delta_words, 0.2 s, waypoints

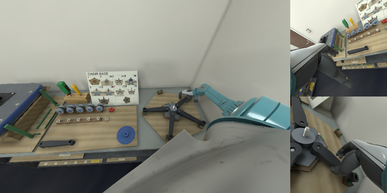R 331 644 538, 1 100 1, -62 0 79, 43, tips 15 18 124, 21 76 125, 4 76 125. L -538 371 -37, 0 100 0, 56 0 -83, 96, tips 15 12 123, 21 -106 124, 4 -106 125. Base. Head -34 48. Camera 719, 0 74 67, 100 0 0

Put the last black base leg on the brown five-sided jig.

R left 14 up 32 near 7 ccw 4 open 1t500500500i500500500m500500500 L right 0 B500500500 E500500
